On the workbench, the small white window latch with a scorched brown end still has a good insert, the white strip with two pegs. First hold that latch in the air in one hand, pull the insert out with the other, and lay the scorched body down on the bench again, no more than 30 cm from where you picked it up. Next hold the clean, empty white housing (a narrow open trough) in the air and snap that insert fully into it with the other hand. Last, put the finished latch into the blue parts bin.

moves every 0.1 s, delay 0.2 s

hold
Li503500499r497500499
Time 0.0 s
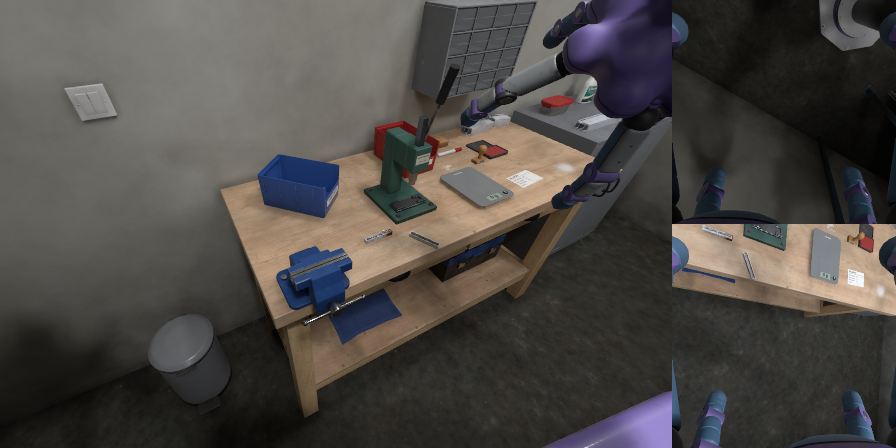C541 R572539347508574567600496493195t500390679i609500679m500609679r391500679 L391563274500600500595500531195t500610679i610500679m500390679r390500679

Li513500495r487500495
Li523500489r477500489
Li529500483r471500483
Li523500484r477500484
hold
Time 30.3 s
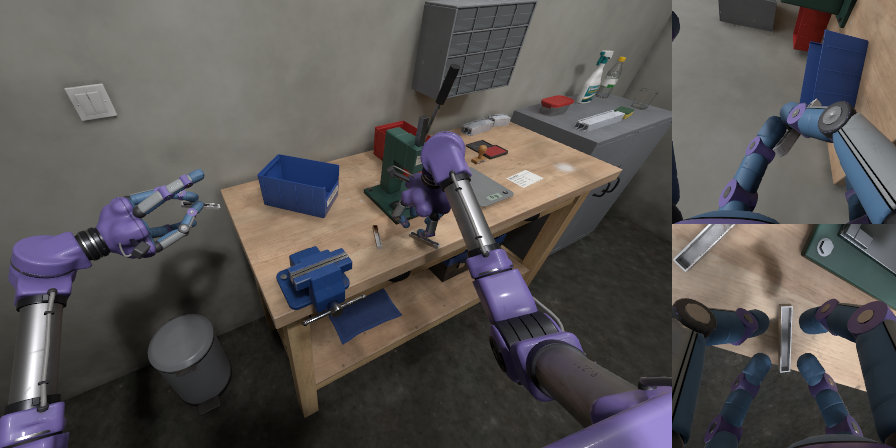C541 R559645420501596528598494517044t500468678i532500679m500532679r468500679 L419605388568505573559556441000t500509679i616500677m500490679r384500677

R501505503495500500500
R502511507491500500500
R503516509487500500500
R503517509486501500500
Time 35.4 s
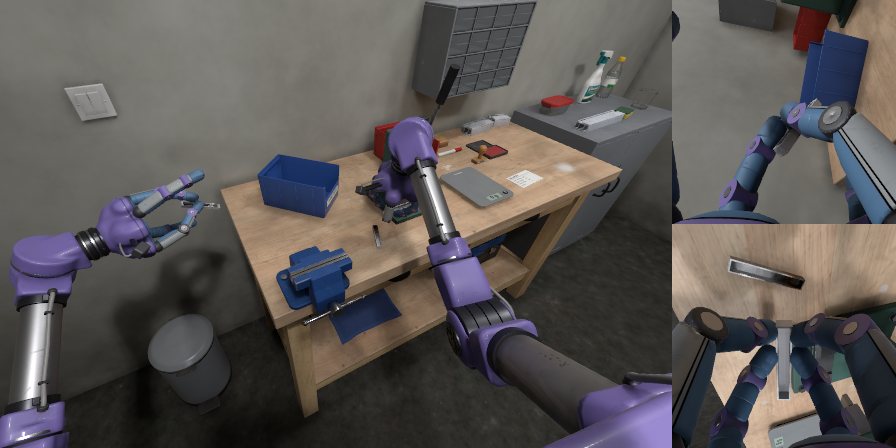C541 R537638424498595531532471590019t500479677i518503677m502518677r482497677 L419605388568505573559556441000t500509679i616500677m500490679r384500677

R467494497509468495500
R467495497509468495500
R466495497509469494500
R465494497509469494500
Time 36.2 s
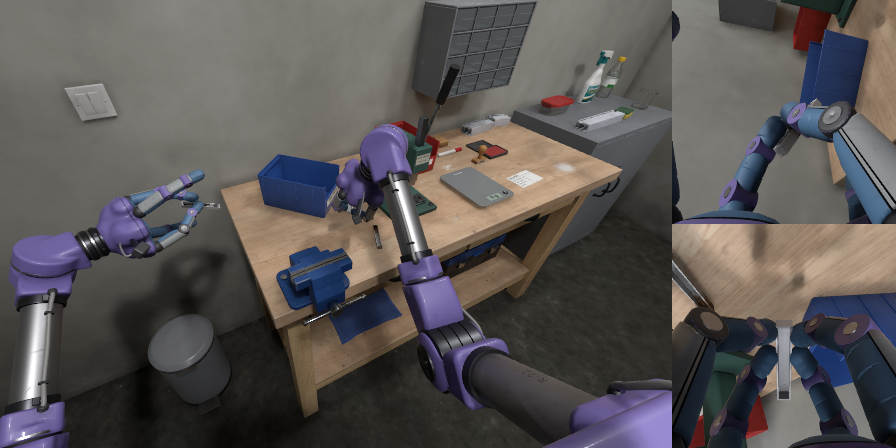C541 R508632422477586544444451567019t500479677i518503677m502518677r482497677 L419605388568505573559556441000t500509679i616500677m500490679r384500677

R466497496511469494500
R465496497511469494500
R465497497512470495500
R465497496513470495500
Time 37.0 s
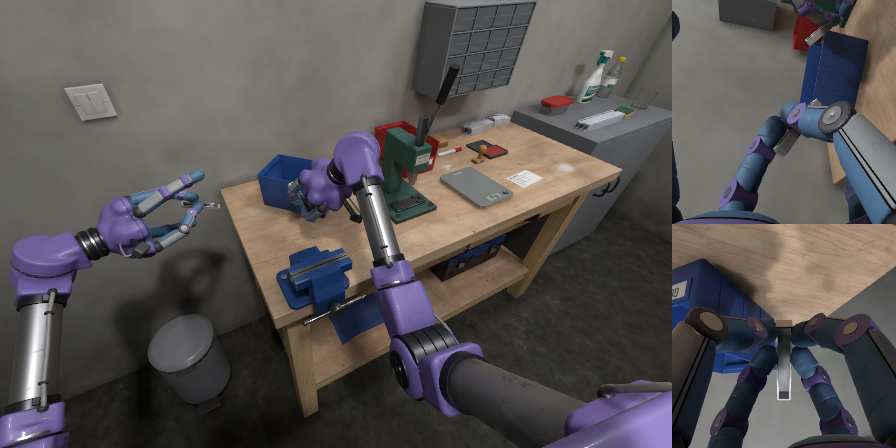C541 R477629419452578540412457479019t500479677i518503677m502518677r482497677 L419605388568505573559556441000t500509679i616500677m500490679r384500677

R465497495514470495500t501507496m490491495r509510495
R466497495514470495500
R467497495514471495500
R468497495514473496500
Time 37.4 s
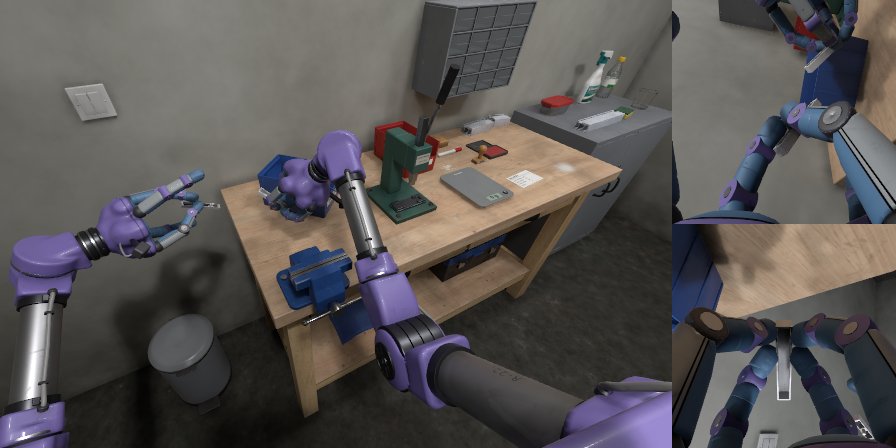C541 R462628416442576531429472436019t500479677i518503677m502518677r482497677 L420605388568505573559556441000t500509679i616500677m500490679r384500677

R472498495512476496500
R476498495511479497500
R480498496509482497500t501507496
R484498497507486498500t501507496
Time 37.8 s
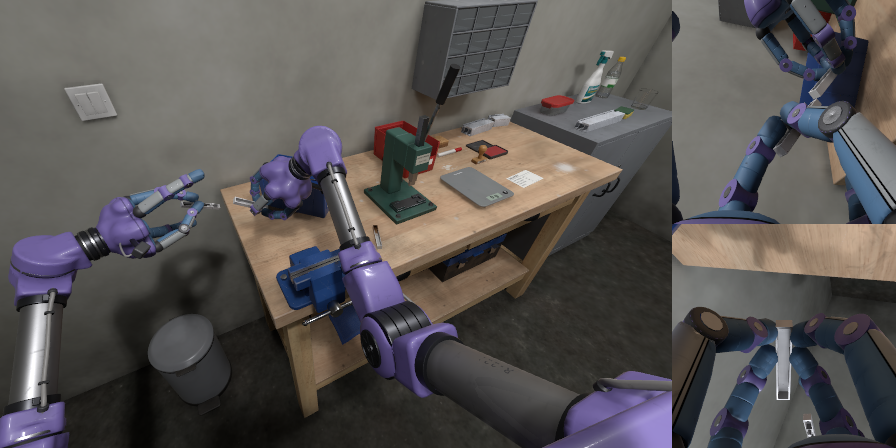C541 R449627414437575521459491409019t500479677i518503677m502518677r482497677 L420605388568505573559556441000t500509679i616500677m500490679r384500677

R489498498505491499500t501507496
R495499499502496500500t501508496
Rt501508496
R501500500500500500500t501507496
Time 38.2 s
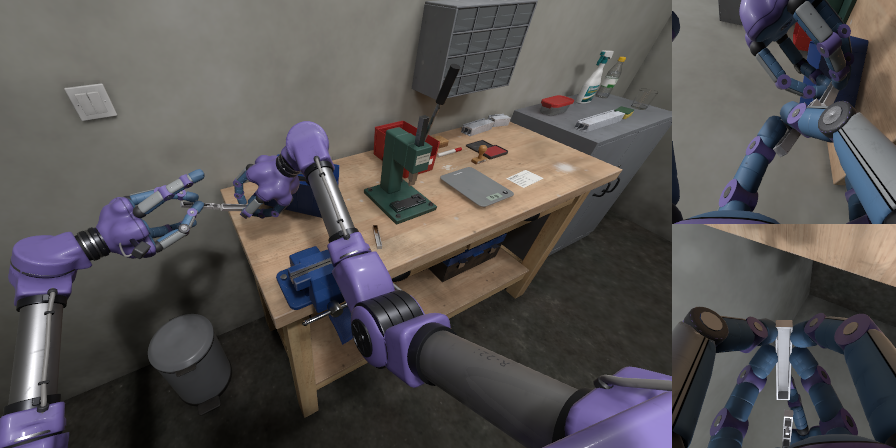C541 R441626412435575516479503402019t500479677i518503677m502518677r482497677 L420605388568505573559556441000t500509679i616500677m500490679r384500677

Rt501507496
Rt501507496 L502501501501499500500
Rt501508496 L505502503501499501500
Rt501508496 L509504507501498502500
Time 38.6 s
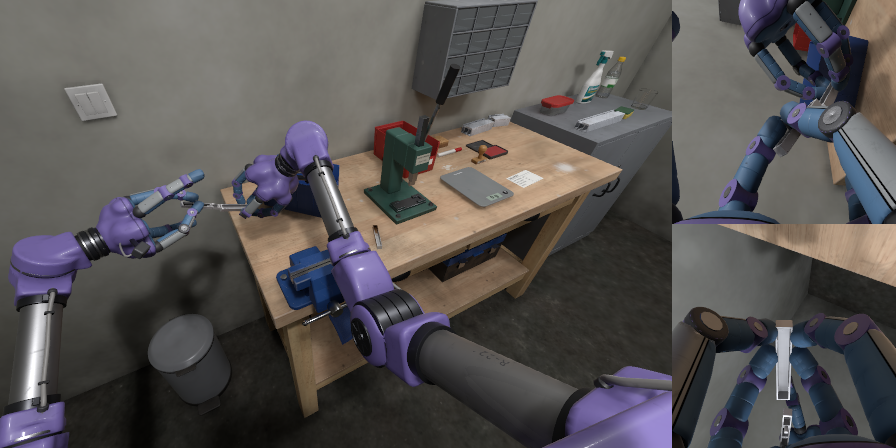C541 R441626412435574515480503402019t500479677i518503677m502518677r482497677 L419605388568505573559556441000t500509679i616500677m500490679r384500677

Rt501507496 L514505511501497503500
Rt501507496 L519508514501497504500
Rt501508496 L521510516501497504500
Rt501508496 L521511517500497503500
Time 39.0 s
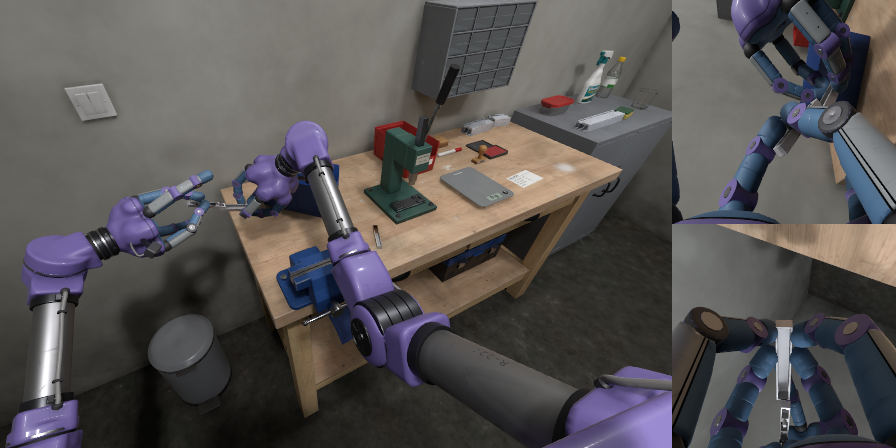C541 R441626412435575515480503402019t500479677i518503677m502518677r482497677 L423607391566506575559558444000t500509679i616500677m500490679r384500677

Rt501508496 L520512517
Rt501507496 L517511515m499514492
Rt501507496 L514510513m499513492
Rt501508496 L511508510
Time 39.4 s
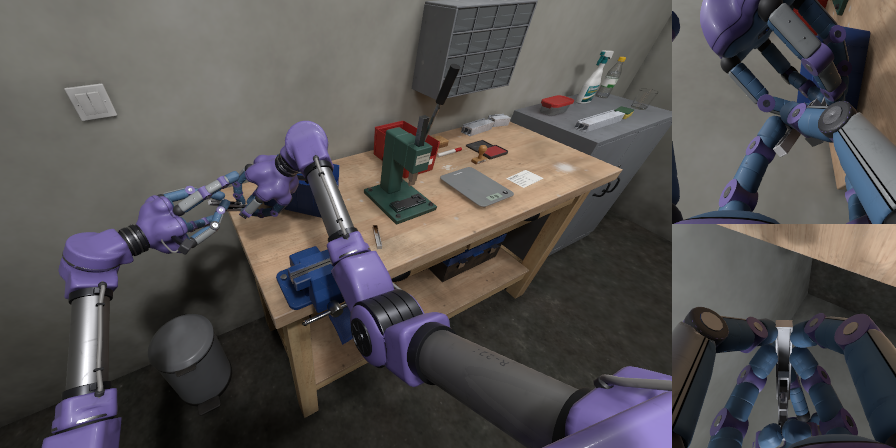C541 R441626412435575515480503402019t500479677i518503677m502518677r482497677 L432611398563508577558561446000t500509679i616500677m500490679r384500677

Rt501508496 L507507507
Rt501508496 L504504504
Rt501507496
Rt501507496
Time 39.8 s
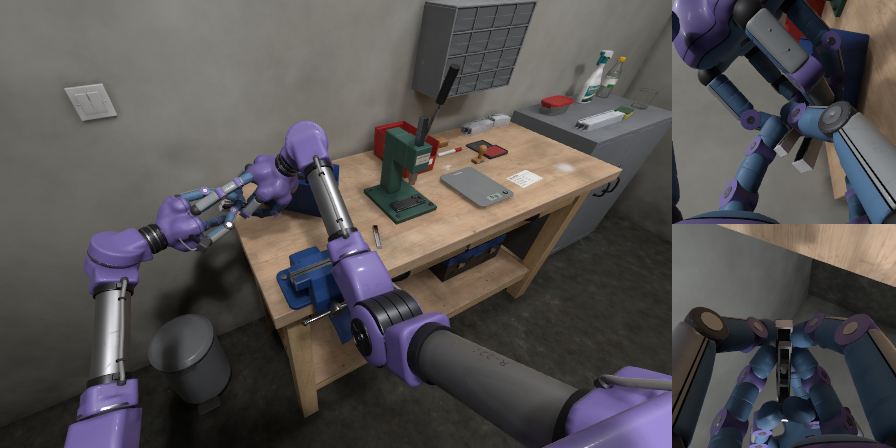C541 R441626412435575515480503402019t500479677i518503677m502518677r482497677 L437615403563508577558561446000t500509679i616500677m500491679r384500677

Rt501508496 L500500500
Rt501508496
Rt501508496 L500501500501501500500
Rt501507496 L498502501503503499500
Rt501507496 L497502501503503499500
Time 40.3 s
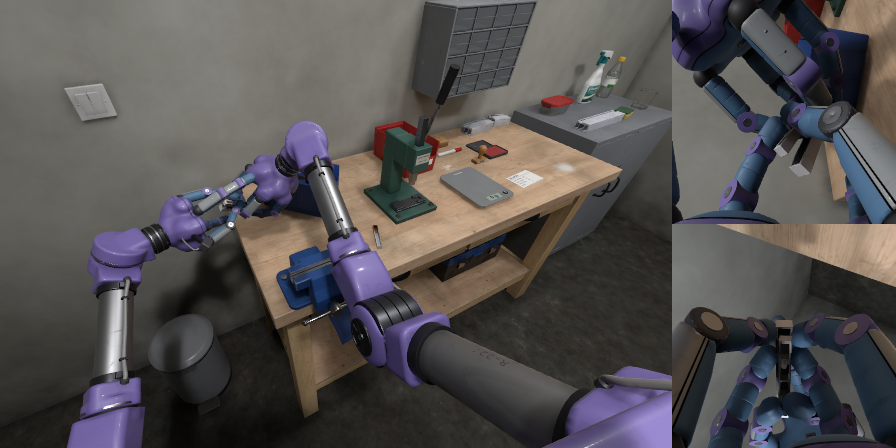C541 R441626412435574515480503402019t500479677i518503677m502518677r482497677 L437615403563508577558561446000t500509679i616500677m500490679r384500677

Rt501508496 L497502500
R500500500t501508496 L499501500
Rt501508496 L499502501
Rt501507496 L499502502
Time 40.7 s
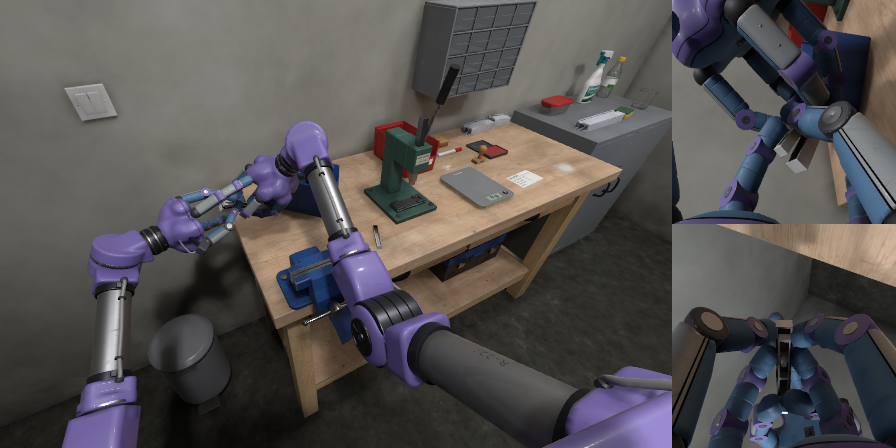C541 R441626412435574515480503402019t500479677i518503677m502518677r482497677 L436616403566505575557562446000t500509679i616500677m500491679r384500677

Rt501507496 L499502501
Rt501508496 L500502501
Rt501508496 L501502502
Rt501508496 L501502502500500499500m501512493
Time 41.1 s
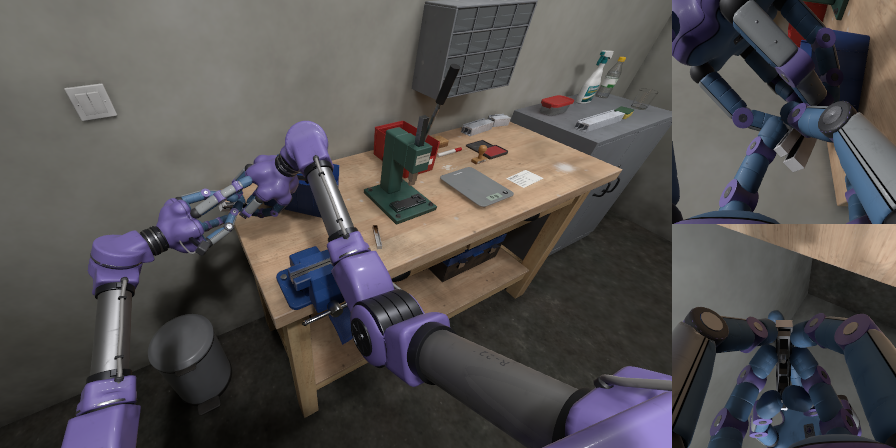C541 R441626412435574515480503402019t500479677i518503677m502518677r482497677 L436617404566505575557562446000t500509679i616500677m500490679r384500677

Rt501508496 L500502501501501499500
Rt501508496 L499503500501501498500
Rt501508496 L498503501501501497500
Rt501508496 L497503501501502497500
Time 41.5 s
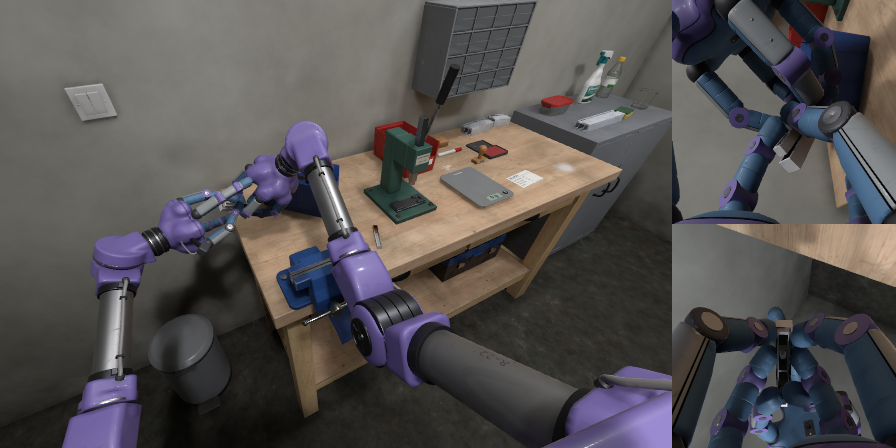C541 R441626412435575515480503402019t500479677i518503677m502518677r482497677 L436618404566504575557562446000t500509679i616500677m500490679r384500677

Rt501508496 L496503500502502497500
Rt501508496 L497502500501502497500
Rt501508496 L498501500501501498500
Rt501508496
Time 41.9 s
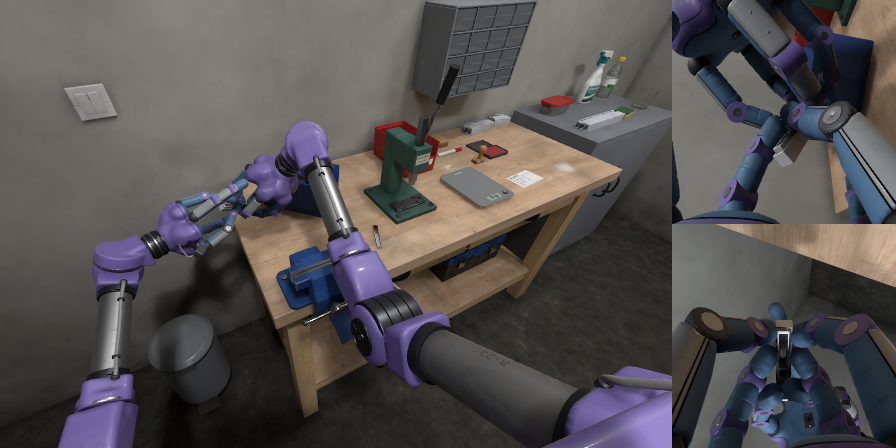C541 R441626412435574515480503402019t500479677i518503677m502518677r482497677 L435619404568499573559560446000t500509679i616500677m501490679r384500677

Rt501508496 L499500499
Rt501508496
Rt501508496 L500500500
Rt501508496
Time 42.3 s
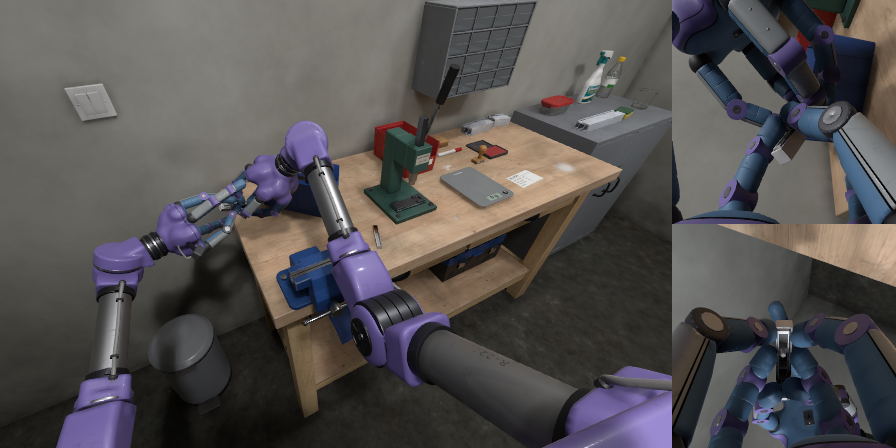C541 R441626412435574515480503402019t500480677i518503677m502518677r482497677 L434619404569498573559560446000t500509679i616500677m501490679r384500677

Rt501508496 Lt500496498m500506496
Rt501508496 Lt500499500m500501500
Rt501508496 Lt500502500m500498500
Rt501508496 Lt500504500m500496500
Rt501508496 Lt500511499i509500496m500490499r491500496
Rt501508496 Lt500519499i517500491m500482499r483500491
